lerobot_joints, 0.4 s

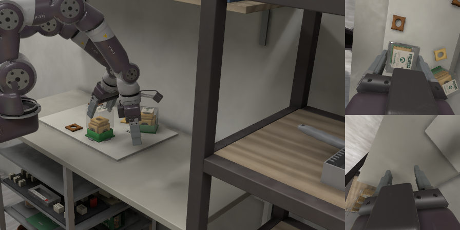R joints 22 -4 74 76 -6 26 -156, 391 -336 144, 11 -9 -99, 66 75 0, 62. L joints -37 72 -6 67 157 -66 -40, 488 -36 118, 0 44 -90, 100 0 0, 80. Torso joints 819. Base. Camera -572 -1322 796, 70 61 -38, 67 -74 5
{"right_j1.pos": 22.3, "right_j2.pos": -4.1, "right_j3.pos": 74.0, "right_j4.pos": 76.3, "right_j5.pos": -5.7, "right_j6.pos": 25.9, "right_j7.pos": -156.1, "right_grip.pos": 66, "left_j1.pos": -37.1, "left_j2.pos": 71.5, "left_j3.pos": -6.0, "left_j4.pos": 66.7, "left_j5.pos": 157.3, "left_j6.pos": -65.6, "left_j7.pos": -39.9, "left_grip.pos": 85, "t1.pos": 818.5, "forward.pos": 0.0, "left.pos": 0.0, "turn_left.pos": 0.0}

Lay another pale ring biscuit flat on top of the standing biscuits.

{"right_j1.pos": 22.3, "right_j2.pos": -4.1, "right_j3.pos": 74.0, "right_j4.pos": 76.2, "right_j5.pos": -5.7, "right_j6.pos": 25.9, "right_j7.pos": -156.1, "right_grip.pos": 67, "left_j1.pos": -37.1, "left_j2.pos": 73.0, "left_j3.pos": -5.6, "left_j4.pos": 65.8, "left_j5.pos": 157.1, "left_j6.pos": -64.8, "left_j7.pos": -39.5, "left_grip.pos": 81, "t1.pos": 818.5, "forward.pos": -0.1, "left.pos": -0.2, "turn_left.pos": 0.0}
